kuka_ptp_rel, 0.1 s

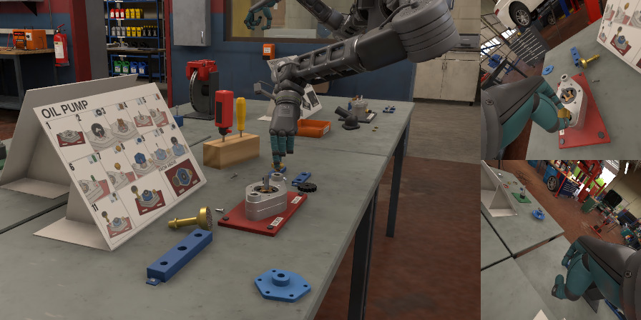R joints -1 72 28 126 72 -89 25, 441 -417 388, 1 -1 -100, 100 2 1, 13, tips 17 27 107, 17 67 108, 6 43 74, -10 41 66. L joints 31 78 -62 126 36 -99 135, 368 430 99, 1 0 -100, -10 -100 -1, 11, tips 15 -28 124, 15 -63 126, 7 -45 63, -11 -43 55. Torso joints 430. Base. Camera 397 1468 417, 6 -96 -29, -100 -6 1

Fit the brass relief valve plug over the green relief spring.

L: PTP_REL {A1 -0.10, A2 -0.10, A3 -0.08, A4 -0.13, A5 -0.14, A6 0.10, A7 0.06}
L: GRIP(0.0)
